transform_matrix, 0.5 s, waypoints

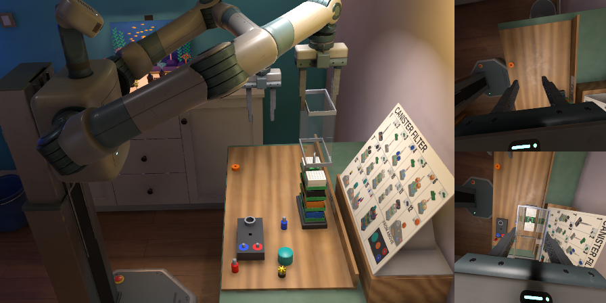R 712 -38 1202, 0 1 -100, 100 1 0, 72. L 566 201 1049, 0 0 -100, 100 1 0, 63. Base. Camera 513 -1119 1720, -5 85 -52, 100 2 -5
right matrix: -0.007 1.000 0.001 0.712 1.000 0.007 0.006 -0.038 0.006 0.001 -1.000 1.202; gripper: 0.072
left matrix: -0.014 1.000 -0.003 0.566 1.000 0.014 0.002 0.201 0.002 -0.003 -1.000 1.049; gripper: 0.063
base: 0.000 0.000 0.000

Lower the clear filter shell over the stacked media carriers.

right matrix: -0.007 1.000 0.000 0.711 1.000 0.007 0.007 -0.039 0.007 0.000 -1.000 1.045; gripper: 0.070
left matrix: -0.014 1.000 -0.004 0.566 1.000 0.014 0.004 0.200 0.004 -0.004 -1.000 1.049
